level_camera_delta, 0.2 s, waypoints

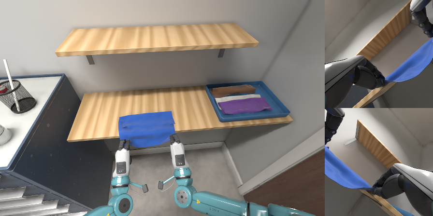R 44 558 336, -9 37 92, -4 -93 37, 0, tips 15 39 125, 20 49 125, 6 46 125. L -149 563 312, -9 38 92, 4 93 -37, 0, tips 14 -40 125, 20 -50 126, 5 -47 126. Base. Camera 562, 0 74 67, 100 0 0

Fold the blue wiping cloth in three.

R503494489495500499500t503525490i499483492m499492495 L491493488495500500500t504473489i499517492m500509495 B500500500
